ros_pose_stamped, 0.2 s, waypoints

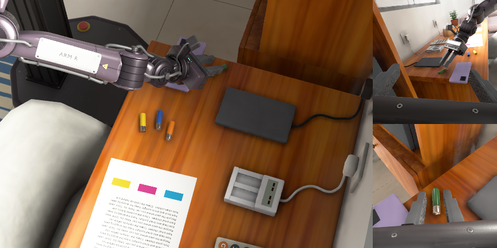R 512 -177 45, 50 65 -57, 79 -61 0, 27. L 393 107 190, 43 -90 -7, -86 -39 -33, 110. Camera 724 -1030 1333, -15 46 -88, 95 32 0
right_pose: {position: {x: 0.5117, y: -0.1770, z: 0.0445}, orientation: {x: -0.795, y: -0.393, z: -0.415, w: 0.203}}
right_gripper: {position: 0.0270}
left_pose: {position: {x: 0.3925, y: 0.1073, z: 0.1898}, orientation: {x: 0.545, y: -0.488, z: 0.629, w: 0.263}}
left_gripper: {position: 0.1100}

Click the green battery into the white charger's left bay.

right_pose: {position: {x: 0.5170, y: -0.1698, z: 0.0298}, orientation: {x: -0.797, y: -0.390, z: -0.415, w: 0.202}}
left_pose: {position: {x: 0.3926, y: 0.1074, z: 0.1897}, orientation: {x: 0.545, y: -0.488, z: 0.629, w: 0.262}}
